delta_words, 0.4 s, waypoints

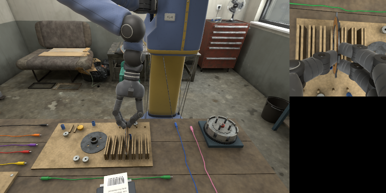R -67 437 443, -11 91 -39, -99 -11 1, 0, tips 0 -10 176, 15 9 178, -15 9 177. Base. Camera 579, 1 57 82, 100 -1 0

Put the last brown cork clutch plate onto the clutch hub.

R up 36 away 2 tipaway 0t500525486i500480490m500479490 B500500500
